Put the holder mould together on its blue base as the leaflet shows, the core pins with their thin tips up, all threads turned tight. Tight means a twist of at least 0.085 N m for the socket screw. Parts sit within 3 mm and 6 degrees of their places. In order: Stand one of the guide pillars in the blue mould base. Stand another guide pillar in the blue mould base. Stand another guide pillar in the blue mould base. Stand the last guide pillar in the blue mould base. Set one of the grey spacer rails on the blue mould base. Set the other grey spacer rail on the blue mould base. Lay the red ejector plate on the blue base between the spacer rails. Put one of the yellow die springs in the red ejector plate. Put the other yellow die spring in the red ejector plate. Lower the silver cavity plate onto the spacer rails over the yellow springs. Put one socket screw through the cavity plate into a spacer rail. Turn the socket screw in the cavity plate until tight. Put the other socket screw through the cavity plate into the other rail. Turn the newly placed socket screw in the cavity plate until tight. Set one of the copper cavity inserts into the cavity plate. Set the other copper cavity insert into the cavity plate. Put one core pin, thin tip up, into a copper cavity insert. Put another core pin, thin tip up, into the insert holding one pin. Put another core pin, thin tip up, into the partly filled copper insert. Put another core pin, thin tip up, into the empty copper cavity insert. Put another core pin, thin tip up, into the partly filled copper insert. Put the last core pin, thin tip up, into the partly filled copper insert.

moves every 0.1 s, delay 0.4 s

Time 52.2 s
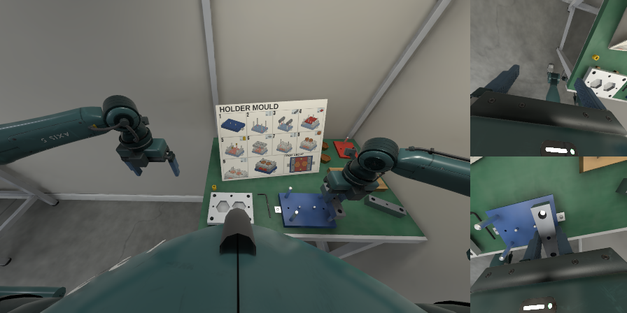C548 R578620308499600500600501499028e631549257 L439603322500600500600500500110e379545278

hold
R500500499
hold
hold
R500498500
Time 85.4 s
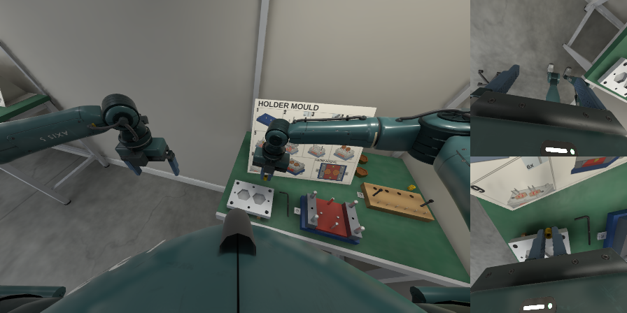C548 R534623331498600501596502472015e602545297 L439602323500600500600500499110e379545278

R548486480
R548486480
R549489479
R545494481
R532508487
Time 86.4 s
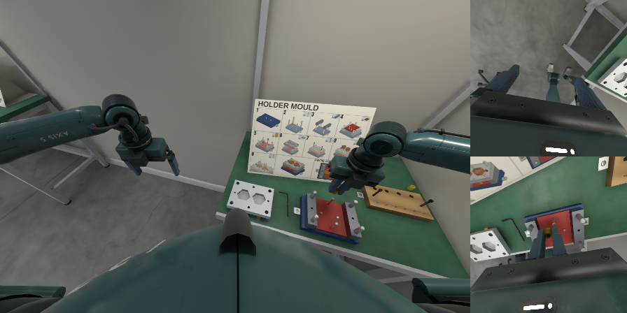C548 R581614311499600500596501472015e631540259 L439602323500600500600500500110e379545278

hold
R500501500
R500502500
R500504500
R500505500
R500506500
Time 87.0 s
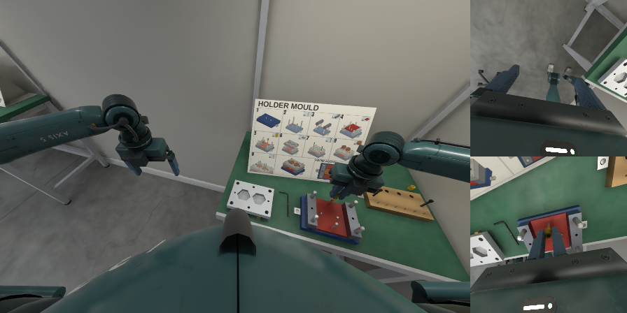C548 R582617311500600500596500472015e631540258 L439602323500600500600500500110e379545278

R500505500
R500505500
R500506500
R500505500
hold
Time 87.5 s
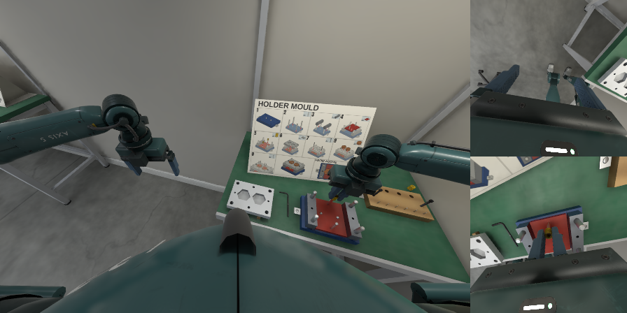C548 R582619310500600500596500472015e631541259 L439602323500600500600500499110e379545278

hold
R500502500
R500512500
R500522500e497503508
R499521500
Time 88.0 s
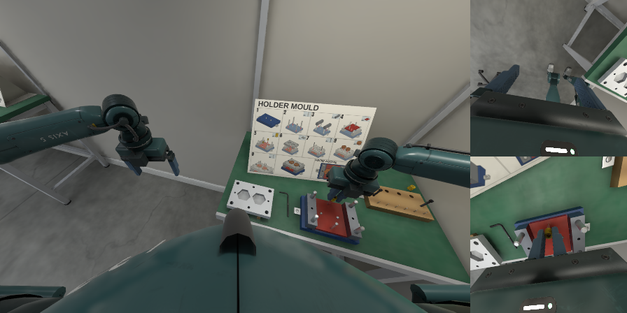C548 R582621311500600500596500472015e631541259 L439602323500600500600500499110e379545278

R500513501
R500506500
hold
hold
R500500500
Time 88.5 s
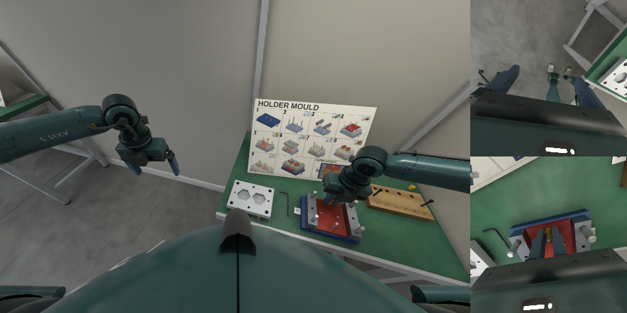C548 R582629310500600500596500472015e630543262 L439602322500600500600500499110e379545278

hold
hold
hold
R500500501500500500512
hold
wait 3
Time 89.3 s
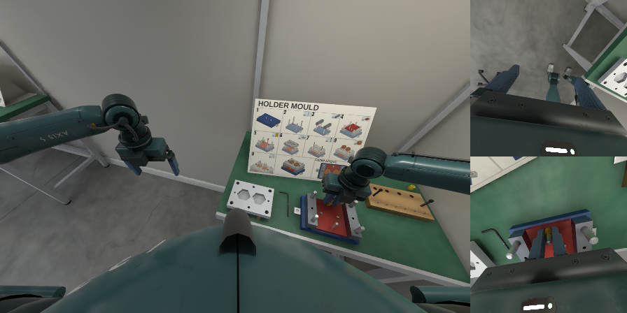C548 R582629311500600500596500472017e630543262 L439602323500600500600500500110e379545278

R500492499
R500482500
R501469500
R503461501500499500500
R516468503497492501500
R532484506493483501500
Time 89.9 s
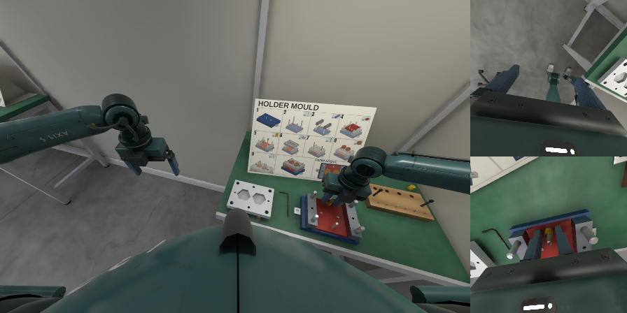C548 R582627311500600500596500472027e630542261 L439602322500600500600500500110e379545278

R544497508491477501500
R549504509491475500500
R551507509491475499500
R551508509491475499500e498498510
R552508510491474498500e496497512
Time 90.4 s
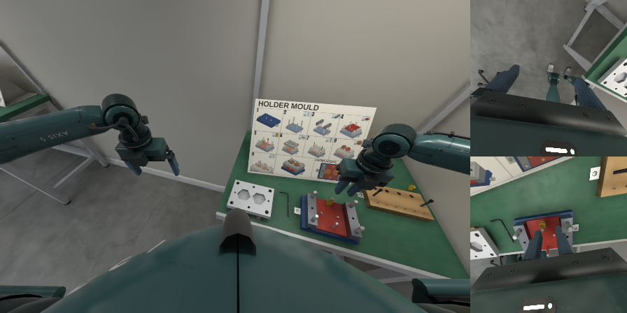C548 R591613313499600494599500488027e632539256 L439602323500600500600500499110e379545278

R553507510492474497500
R553508510492474495500
R553508510492474494500
R553507511493474494500
R554507512494474494500
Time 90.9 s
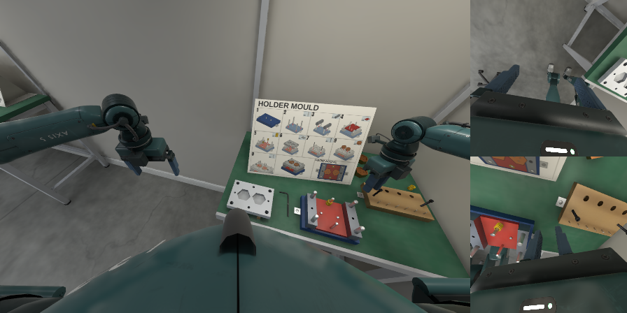C548 R616616317505598480595501530027e631539259 L439602323500600500600500499110e379545278

R554508512494474493500e492503516
R554508513495474492500e492504515
R554506515496474491500e492505513
R553507514496474491500
R543511512497478492500
